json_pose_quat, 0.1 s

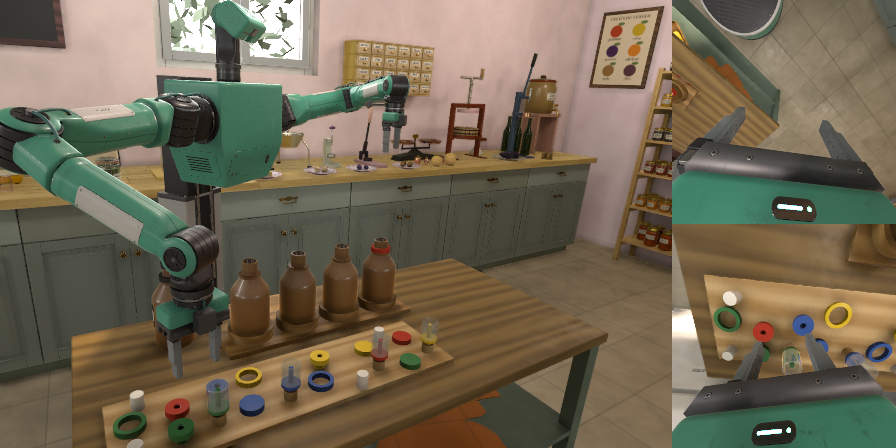R 448 -628 107, 0 0 -100, 33 95 0, 61. L 462 383 381, 0 0 -100, 0 100 0, 110. Base. Camera 929 -1141 578, -38 87 -30, 91 41 4
{"right": {"position": [0.448, -0.628, 0.107], "rotation": [0.002, -0.166, -0.986, 0.000], "gripper": 0.061}, "left": {"position": [0.462, 0.383, 0.381], "rotation": [0.001, 0.000, -1.000, 0.000], "gripper": 0.110}, "base": [0.000, 0.000, 0.000]}

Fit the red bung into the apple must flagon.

{"right": {"position": [0.440, -0.661, 0.087], "rotation": [0.001, -0.166, -0.986, 0.002]}}
